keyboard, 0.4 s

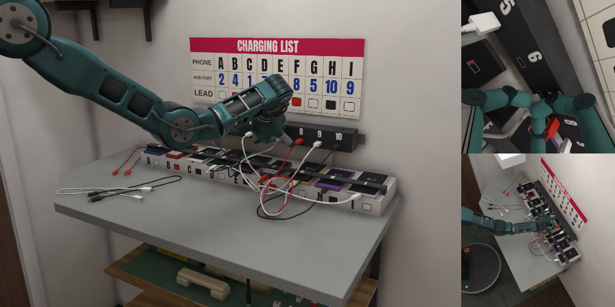R 133 355 1159, 42 59 69, 89 -42 -18, 8, tips 0 -17 137, -1 -1 129, -15 9 136. Base. Camera 491, -1 33 95, 100 3 0

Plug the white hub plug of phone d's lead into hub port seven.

> d1 w1 x8 thumb 0 7 -5 index -5 -3 -4 middle 8 -4 -9
